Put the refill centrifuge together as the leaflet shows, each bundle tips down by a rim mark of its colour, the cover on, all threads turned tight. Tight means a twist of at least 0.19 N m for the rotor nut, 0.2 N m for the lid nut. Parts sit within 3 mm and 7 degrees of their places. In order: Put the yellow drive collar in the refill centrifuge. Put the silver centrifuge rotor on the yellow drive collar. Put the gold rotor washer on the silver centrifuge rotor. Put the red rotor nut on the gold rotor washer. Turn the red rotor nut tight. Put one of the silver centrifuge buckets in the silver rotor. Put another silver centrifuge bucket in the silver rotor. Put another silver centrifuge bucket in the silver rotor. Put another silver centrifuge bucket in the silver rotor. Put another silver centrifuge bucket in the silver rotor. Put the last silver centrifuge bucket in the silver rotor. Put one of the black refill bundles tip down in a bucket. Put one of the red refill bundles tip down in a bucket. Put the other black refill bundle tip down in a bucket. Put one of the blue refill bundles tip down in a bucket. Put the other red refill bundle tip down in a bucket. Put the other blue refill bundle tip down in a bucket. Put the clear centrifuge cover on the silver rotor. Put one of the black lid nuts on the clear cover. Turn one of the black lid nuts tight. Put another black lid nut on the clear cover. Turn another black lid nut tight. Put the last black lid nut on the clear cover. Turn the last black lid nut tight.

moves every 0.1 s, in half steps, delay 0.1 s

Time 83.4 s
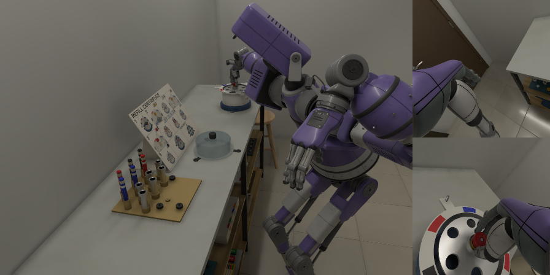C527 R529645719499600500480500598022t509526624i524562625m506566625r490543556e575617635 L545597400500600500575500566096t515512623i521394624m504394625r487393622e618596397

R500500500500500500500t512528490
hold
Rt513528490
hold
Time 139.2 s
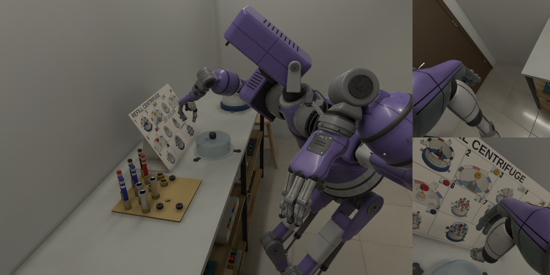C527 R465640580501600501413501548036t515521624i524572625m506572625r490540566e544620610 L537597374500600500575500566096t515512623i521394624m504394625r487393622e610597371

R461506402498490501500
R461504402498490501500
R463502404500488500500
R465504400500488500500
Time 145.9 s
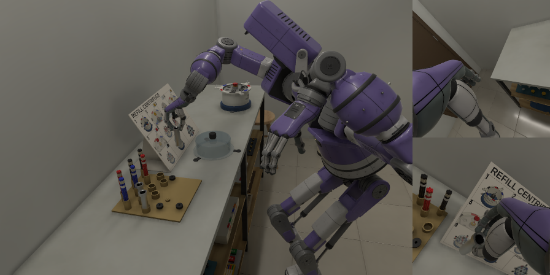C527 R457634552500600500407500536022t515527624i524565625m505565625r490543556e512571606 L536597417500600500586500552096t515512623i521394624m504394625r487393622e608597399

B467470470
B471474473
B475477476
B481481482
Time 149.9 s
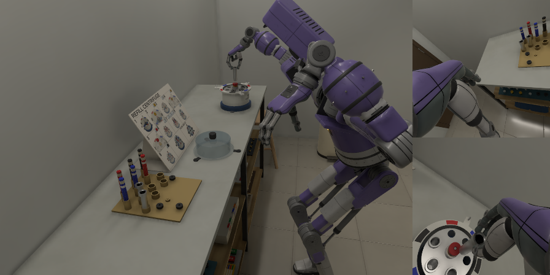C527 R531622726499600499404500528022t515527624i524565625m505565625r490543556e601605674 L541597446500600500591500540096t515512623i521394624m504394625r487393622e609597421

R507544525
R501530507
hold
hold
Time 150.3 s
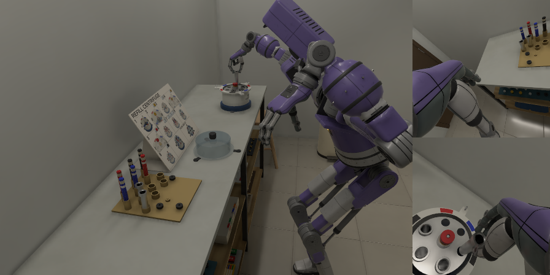C527 R533629732500600500404500527022t515527624i524565625m505565625r490543556e601604674 L541597446500600500591500540096t515512623i521394624m504394625r487393622e609597421

R500498500
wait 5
R499502498
R499506498
R499510498
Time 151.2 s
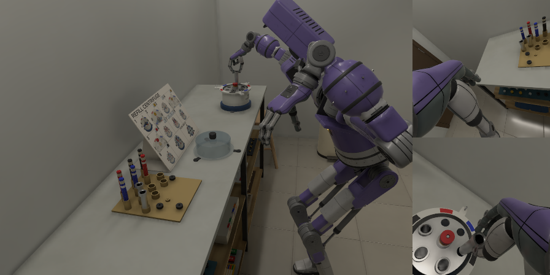C527 R533629732500600500404500528022t515527624i524565625m505565625r490543556e601605674 L541597446500600500591500540096t515512623i521394624m504394625r487393622e609597421

R499512498
R500512500
R500512500
R500510500
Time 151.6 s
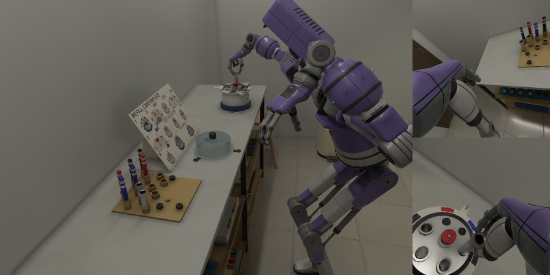C527 R533632732500600500404500528022t515527624i524565625m505565625r490543556e601606674 L541597446500600500591500540096t515512623i521394624m504394625r487393622e609597421

R500510500
hold
hold
hold
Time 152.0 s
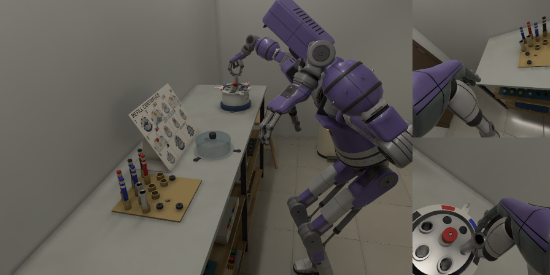C527 R533634732500600500404500528022t515527624i524565625m505565625r490543556e602607674 L541597446500600500591500540096t515512623i521394624m504394625r487393622e609597421

R503520500
R504542499501500502500e519518498
R503554500e522520495
R501554502
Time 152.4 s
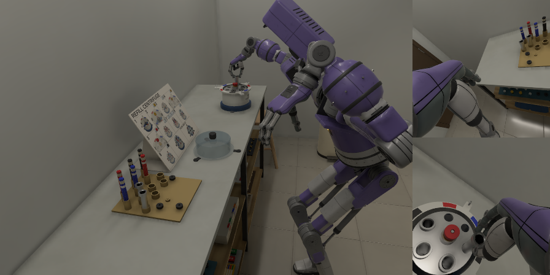C527 R533638731499600501404499528022t515527624i524565625m505565625r490543556e604609673 L541597446500600500591500540096t515512623i521394624m504394625r487393622e609597421

R500548500
R500540500
R500522500
R500508500
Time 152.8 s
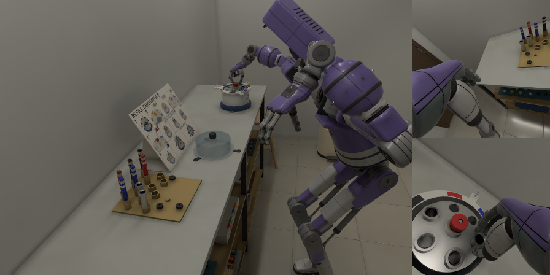C527 R533649732499600501404499528022t515527624i524565625m505565625r490543556e606612673 L541597446500600500591500540096t515512623i521394624m504394625r487393622e609597421

hold
hold
Rt502517495i498490497m501493497
Rt500506499i499497499m500497499
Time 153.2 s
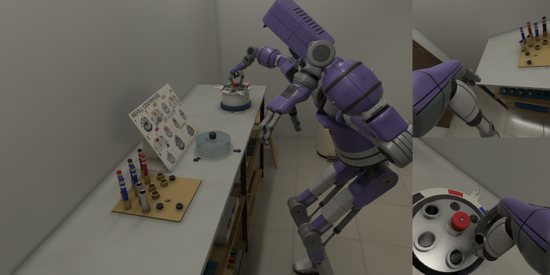C527 R533650732499600501404499528022t515527624i524565625m505565625r490543556e606612673 L541597446500600500591500540096t515512623i521394624m504394625r487393622e609597421

Rt500499500i500501500m500501500
Rt500499500i500501500m499501500
Rt500499500i500502500m500502500
Rt500498500i500502500m500502500
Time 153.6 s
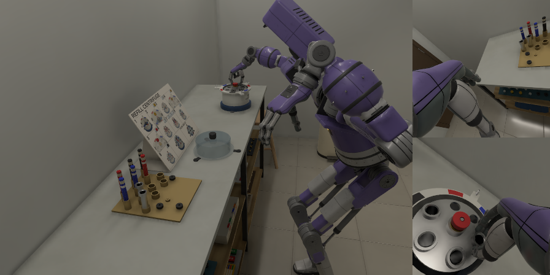C527 R533650732499600501404499528026t514525624i524567625m505566625r490543556e606612673 L541597446500600500591500540096t515512623i521394624m504394625r487393622e609597421

Rt500495500i500505500m500505500r500499502
Rt500496500m500505500r500499505
Rt501498500r500499505
Rm501501500r500499506
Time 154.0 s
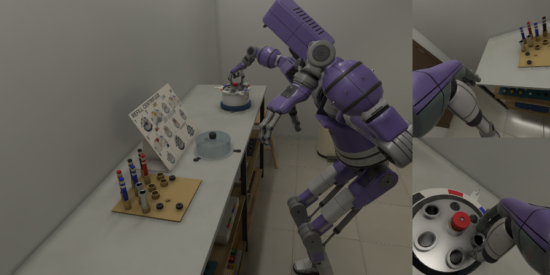C527 R533650732499600501404499528035t514521624i524572625m505572625r490542559e606612673 L541597446500600500591500540096t515512623i521394624m504394625r487393622e609597421

R499496498r500499505
R494472487500498500500r500499504
R487448472500494500500
R474444446500490500500
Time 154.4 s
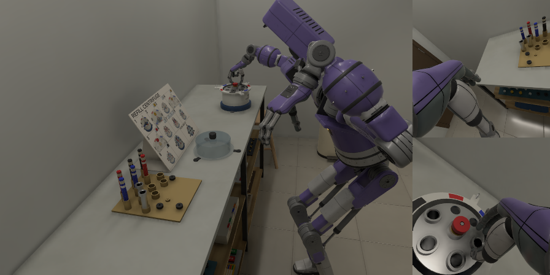C527 R532646730499600501404499526036t515521624i524572626m506572625r490541565e606612673 L541597447500600500591500540096t515512623i521394624m504394625r487393622e609597421

R461454421500484500500
R457472406500482500500
R454488403498482501500
R453494401497480500500e500496500
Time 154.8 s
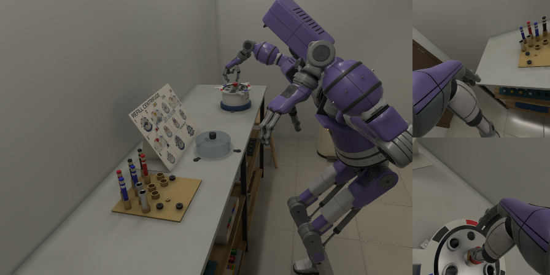C527 R524637712499600502401499515036t515521624i524572626m506572625r490540565e607613673 L541597446500600500591500540096t515512623i521394624m504394625r487393622e609597421

R453496401499480498500e498488501
R455496400499480498500
R455496400497480500500
R453494401498482501500
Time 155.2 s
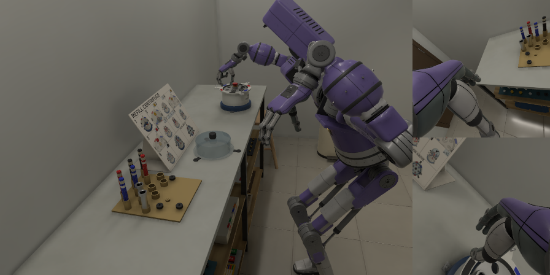C527 R514636690500600501400500500036t515521624i524572626m506572625r490540565e606611673 L541597446500600500591500541096t515512623i521394624m504394625r487393622e609597421

R453496401498482501500
R453496399498480501500
R453494399498480501500
R452494400499480498500
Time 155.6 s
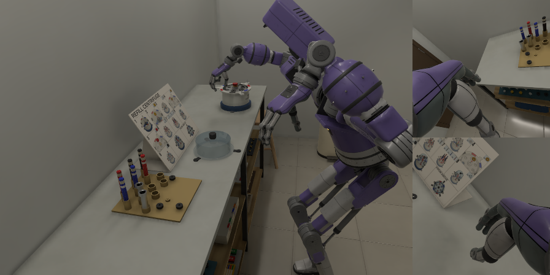C527 R504635668499600501401499486036t515521624i524572626m506572625r490540565e600606674 L541597446500600500591500540096t515512623i521394624m504394625r487393622e609597421

R452496400499480498500
R453496401498482501500
R454494403498482501500
R454494403498480501500e435454481
